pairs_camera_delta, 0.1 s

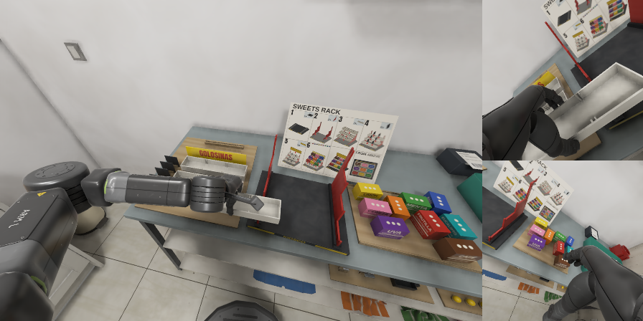R 491 208 245, 0 73 68, 38 -63 67, 96, tips 15 -12 123, 21 106 124, 4 106 125, -13 107 122, -28 104 102. L -23 131 577, 2 68 73, -27 71 -65, 65, tips 18 -4 124, 21 -85 126, 3 -84 125, -10 -40 66, -21 -39 60. Base. Camera 612, 0 -73 -68

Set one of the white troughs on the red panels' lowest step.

R: position x=+0 y=+0 z=+0 thumb thumb_x=+0 thumb_y=+0 thumb_z=+0 index index_x=+0 index_y=+0 index_z=+0 middle middle_x=+0 middle_y=+0 middle_z=+0 ring ring_x=+0 ring_y=+0 ring_z=+0 little little_x=+0 little_y=+0 little_z=+0 | L: position x=+59 y=+8 z=-14 rotation rx=+0.1 ry=+1.0 rz=+1.1 grip=-15 thumb thumb_x=+0 thumb_y=-16 thumb_z=-1 index index_x=+0 index_y=+8 index_z=+0 middle middle_x=+0 middle_y=+9 middle_z=-2 ring ring_x=+0 ring_y=+0 ring_z=+0 little little_x=+0 little_y=+0 little_z=+0 | base forward=+0 left=+0 turn_left=+0.0
